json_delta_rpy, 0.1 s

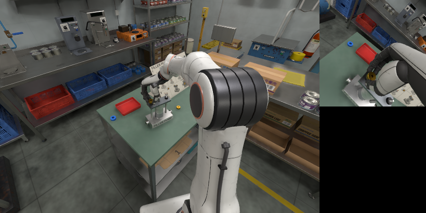R 668 47 204, 0 0 -100, 81 59 0, 23, tips 21 44 176, 33 86 178, 9 89 178, -14 58 84, -30 58 76. Base. Head -13 42. Camera 23 138 743, 72 -16 -67, -22 -98 0

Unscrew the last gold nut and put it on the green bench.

{"arm": {"position": {"x": 0.0, "y": 0.0, "z": 0.9}, "rotation": {"roll": 0.1, "pitch": -0.1, "yaw": 2.3}, "grip": 0.05, "thumb": {"thumb_x": -0.2, "thumb_y": 1.0, "thumb_z": -0.5}, "index": {"index_x": 0.1, "index_y": -1.1, "index_z": -1.0}, "ring": {"ring_x": 0.2, "ring_y": 0.3, "ring_z": -1.3}, "little": {"little_x": -0.3, "little_y": 0.5, "little_z": -1.1}}}
